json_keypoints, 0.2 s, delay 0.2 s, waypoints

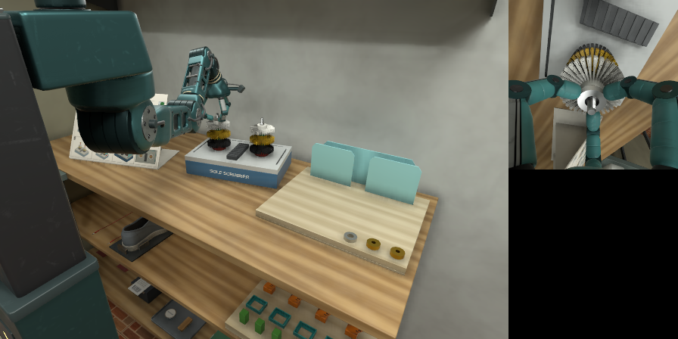R 644 275 993, 0 0 -100, -100 -6 0, 31, tips 0 -25 136, 19 11 135, -21 12 136. Base. Camera -215 -488 1366, 73 51 -45, 57 -82 0
{"arm": {"points": [643.8, 275.2, 1113.5, 669.2, 276.8, 993.4, 618.1, 273.7, 993.5], "thumb": [0.0, -24.9, 135.7], "index": [19.1, 11.0, 135.5], "middle": [-21.5, 12.4, 135.7]}, "base": [0.0, 0.0, 0.000]}

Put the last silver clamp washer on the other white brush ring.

{"arm": {"points": [644.1, 274.7, 1112.9, 675.7, 276.5, 992.9, 612.2, 273.1, 992.9], "thumb": [0.0, -30.9, 135.7], "index": [25.8, 15.0, 136.5], "middle": [-26.5, 15.4, 135.7]}, "base": [0.2, 0.0, 0.000]}
